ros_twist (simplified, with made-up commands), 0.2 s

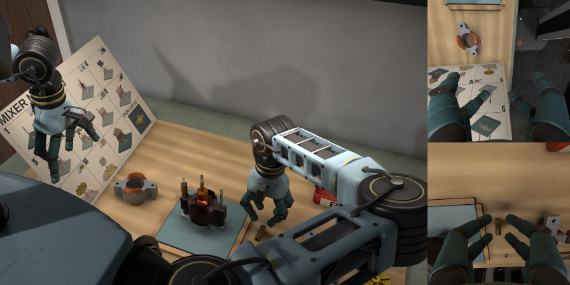R 496 -214 68, 0 0 -100, -10 -100 0, 22, tips 19 -18 131, 19 19 131, -19 19 131, -19 -19 131. L 392 194 211, 0 -1 -100, -100 6 0, 112, tips 19 64 132, 19 -71 129, -19 -24 131, -19 24 131. Base. Camera -116 -324 780, 72 27 -64, 34 -94 -1

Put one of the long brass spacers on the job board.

right_twist: {linear: {x: 0.001, y: -0.004, z: -0.078}, angular: {x: 0.00, y: 0.00, z: 0.00}}
right_gripper: {position: 0.022}
right_thumb: {thumb_x: 0.000, thumb_y: 0.000, thumb_z: 0.000}
right_index: {index_x: 0.000, index_y: 0.000, index_z: 0.000}
right_middle: {middle_x: 0.000, middle_y: 0.000, middle_z: 0.000}
right_ring: {ring_x: 0.000, ring_y: 0.000, ring_z: 0.000}
left_twist: {linear: {x: 0.000, y: 0.000, z: 0.000}, angular: {x: 0.00, y: 0.00, z: 0.00}}
left_gripper: {position: 0.112}
left_thumb: {thumb_x: 0.000, thumb_y: 0.000, thumb_z: 0.000}
left_index: {index_x: 0.000, index_y: 0.000, index_z: 0.000}
left_middle: {middle_x: 0.000, middle_y: 0.000, middle_z: 0.000}
left_ring: {ring_x: 0.000, ring_y: 0.000, ring_z: 0.000}
cmd_vel: {linear: {x: 0.000, y: 0.000}, angular: {z: 0.00}}
